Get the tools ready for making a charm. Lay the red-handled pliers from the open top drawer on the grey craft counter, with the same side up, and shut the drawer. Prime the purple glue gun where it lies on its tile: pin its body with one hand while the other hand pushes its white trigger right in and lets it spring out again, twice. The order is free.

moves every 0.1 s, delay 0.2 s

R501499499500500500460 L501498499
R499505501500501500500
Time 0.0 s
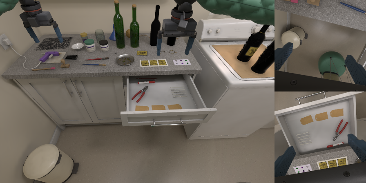C548 R537574368500600500400500496110e655537327 L388578404500600500600500504110e323550298

R496514505500504500500
R491526510500507500500
R486536515500509500500
R484543518500510500500
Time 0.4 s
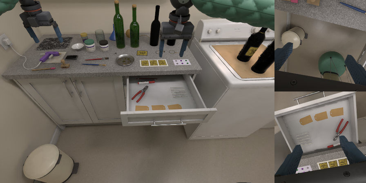C548 R535580371500600500400500501070e653539330 L388578404500600500600500504110e323550298

R484545519501512501500e482519517
R484544518501512501500
R483546517501512500500
R483546518500511500500
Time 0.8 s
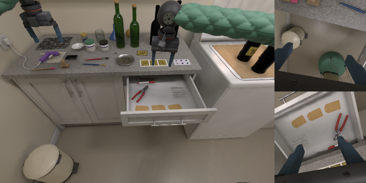C548 R527599379500600500402500518070e647547336 L388578404500600500600500504110e323549298

R484545519500511500500
R484545518501511501500e476524516
R483546518501512501500e477523515
R483546519501512500500
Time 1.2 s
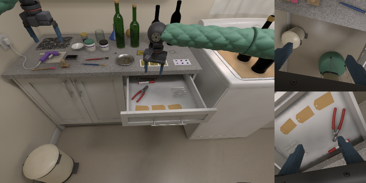C548 R520619387500600499406501534070e638557343 L388578403500600500600500504110e324550298

R483546519501512500500
R483542518501511500500
R485541517501510501500e473524512
R488535514501509501500 L502498498
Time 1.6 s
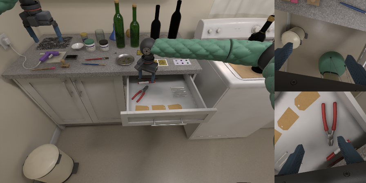C548 R512639396501600500413501550070e628567348 L388578403500600500600500504110e324549297

R492523510501506500500
R495514505500504500500
R498503501
hold
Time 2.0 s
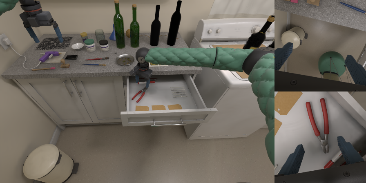C548 R508652400500600499419501559070e622574351 L388578403500600500600500504110e324550297

hold
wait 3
R502497499
R502497498
hold
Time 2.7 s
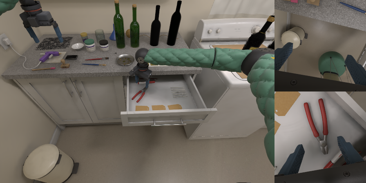C548 R508652401500600500419500559070e622574351 L388578403500600500600500504110e324550297

hold
R501500499500500500496
R501507500
R500516500
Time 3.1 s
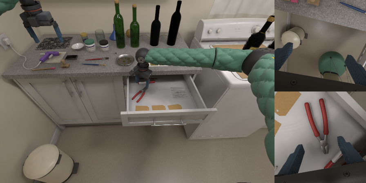C548 R508652400500600500419500559070e623574351 L388578403500600500600500504110e324550297

R500525499
R501531499e491517501
R501528500e492514501
R500523499e491514501
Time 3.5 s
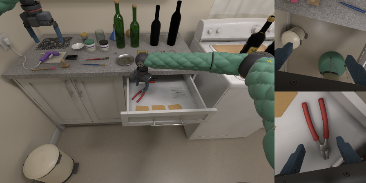C548 R508662401500600499419501559066e621579350 L388578403500600500600500504110e324550297

R500519499e492512501
R501515499
R501512499
R500510499
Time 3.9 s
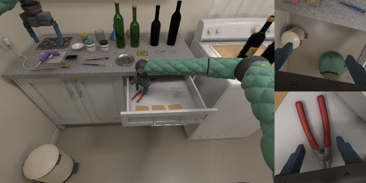C548 R508671401500600500419500559066e619583350 L388578403500600500600500504110e324550297

R500506499
R501501499
hold
R501498499501499500460
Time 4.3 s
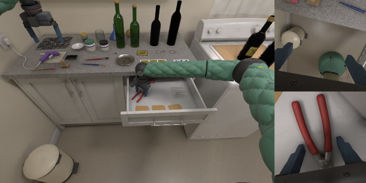C548 R508674401500600500419500559066e619585350 L388578403500600500600500504110e324550297

R501498499501499500460
R501498499500500500460
R501498500500500500460
R500498500500500501490
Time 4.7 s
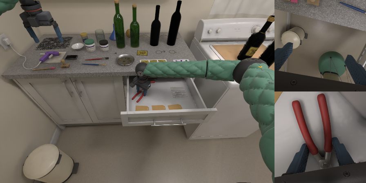C548 R508674401500600500419500558049e619584350 L388578403500600500600500504110e324550297

R500498499500500501490
R501498499500500500490
hold
hold
hold
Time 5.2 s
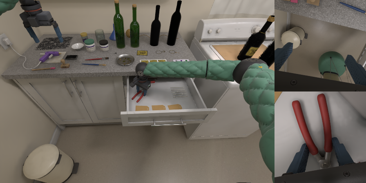C548 R508674401500600500419500558049e619585350 L388578403500600500600500504110e324550297

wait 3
R501488497
R501478495
R501470490500497500500
R502466484500493500500e505485501
R502461481500489500500e506481501
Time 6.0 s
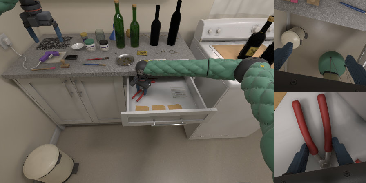C548 R508667399500600500418500557049e621581349 L388578403500600500600500504110e324549297

R502457481500486500500e506480501
R501461486499484500500e503482502
R501465493499482500500e499485503
R501466498500481500500e499483503
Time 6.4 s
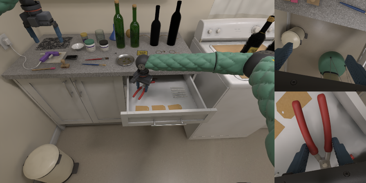C548 R508652392500600501409500542049e625572349 L388578403500600500600500504110e324550297

R501466499500482500500
R501466499500482500500
R502468500500482500500
R504471503500482500500
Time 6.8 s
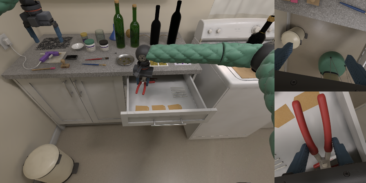C548 R508638391500600500401500516049e627564349 L388578403500600500600500504110e324550297

R506474506500482500500
R508478510500481500500
R511482514500481500500e499491501
R515488519500482500500e501492500
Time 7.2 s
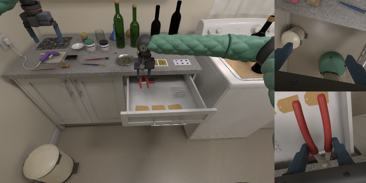C548 R510627394500600501401500488049e628559349 L388578403500600500600500504110e324550297

R518492523500483500500
R521496527500482500500
R522497529500482500500
R523499529500481500500
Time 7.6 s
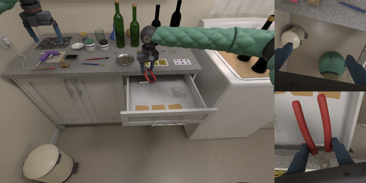C548 R517622404500600500409500458049e631555348 L388577403500600500600500504110e324549297

R522500528500482500500
R522500529501482500500e495500503
R523500530501481500500
R523499529501482500500
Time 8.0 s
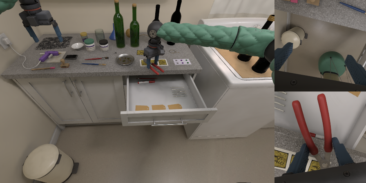C548 R526623417500600500424500435049e632556347 L388578403500600500600500504110e323549297

R523500529500482500500
R522499529500481500500
R522499529500481500500
R522499529501482500500
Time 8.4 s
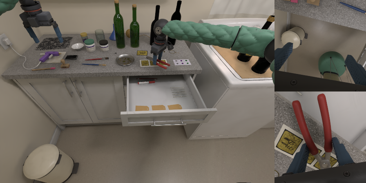C548 R535624429499600500442499418049e632557347 L388578403500600500600500504110e323550297

R522499529501482500500e487501508
R523499530501481499500
R523498530501481499500
R522499529500482500500
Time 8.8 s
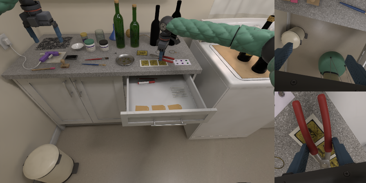C548 R544624442499600500467500406049e629555348 L388577403500600500600500504110e323549297

R522503527500482500500
R520507525501483500500e480508510
R518510523501485500500e479508510
R514510518501488500500
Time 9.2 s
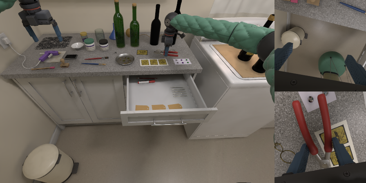C548 R553625455500600500494500400049e625557350 L388577403500600500600500504110e323548297

R511510512500492500500
R505503505500496500500
hold
hold
